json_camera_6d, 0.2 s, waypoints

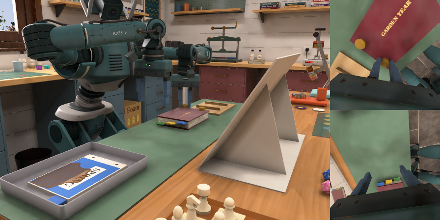R -37 -34 858, -1 97 24, -86 -13 49, 80. L 81 -24 1126, -1 97 23, -100 -2 6, 24. Base. Camera 291, 1 -97 -23
{"right": {"position": [-0.037, -0.034, 0.858], "rotation": [-0.512, 0.206, -0.834, -0.859, -0.130, 0.495], "gripper": 0.080}, "left": {"position": [0.081, -0.024, 1.126], "rotation": [-0.064, 0.234, -0.970, -0.998, -0.020, 0.061], "gripper": 0.024}, "base": [0.000, 0.000, 0.000]}

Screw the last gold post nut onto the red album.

{"right": {"position": [-0.037, -0.034, 0.858], "rotation": [-0.510, 0.200, -0.837, -0.860, -0.123, 0.495], "gripper": 0.080}, "left": {"position": [0.081, -0.025, 1.126], "rotation": [0.630, 0.186, -0.754, -0.776, 0.144, -0.614], "gripper": 0.029}, "base": [0.000, 0.000, 0.000]}
